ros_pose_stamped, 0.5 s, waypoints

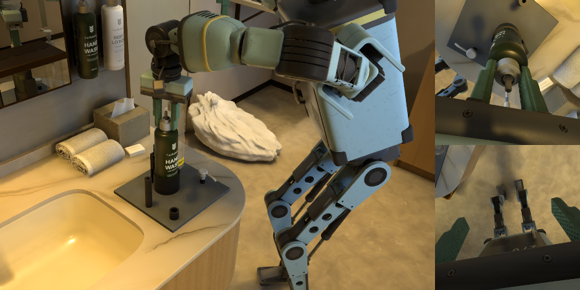R 362 -46 399, 0 0 -100, 0 -100 0, 110. L 523 285 209, 1 1 -100, 91 -42 1, 30. Camera 530 1207 755, -12 -83 -55, -99 10 6
right_pose: {position: {x: 0.3624, y: -0.0463, z: 0.3987}, orientation: {x: -1.000, y: 0.001, z: 0.000, w: 0.001}}
right_gripper: {position: 0.1100}
left_pose: {position: {x: 0.5230, y: 0.2847, z: 0.2085}, orientation: {x: -0.842, y: -0.540, z: -0.006, w: 0.001}}
left_gripper: {position: 0.0304}

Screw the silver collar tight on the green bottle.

right_pose: {position: {x: 0.3624, y: -0.0462, z: 0.3984}, orientation: {x: -1.000, y: 0.001, z: 0.000, w: 0.000}}
left_pose: {position: {x: 0.5230, y: 0.2853, z: 0.2079}, orientation: {x: -1.000, y: -0.024, z: -0.006, w: -0.003}}
left_gripper: {position: 0.0000}
